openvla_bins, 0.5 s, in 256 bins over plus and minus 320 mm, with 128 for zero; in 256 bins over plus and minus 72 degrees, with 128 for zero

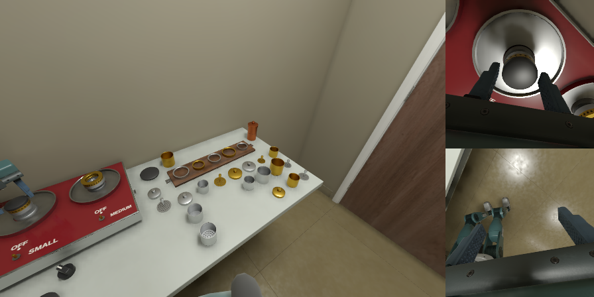R 433 27 268, 0 80 61, 99 7 -8, 110. L -628 159 532, 0 80 60, 53 -51 68, 59. Base. Camera 568, 0 -80 -60

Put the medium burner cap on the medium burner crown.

128 128 128 128 128 128 255 133 124 118 128 129 129 178 128 128 128
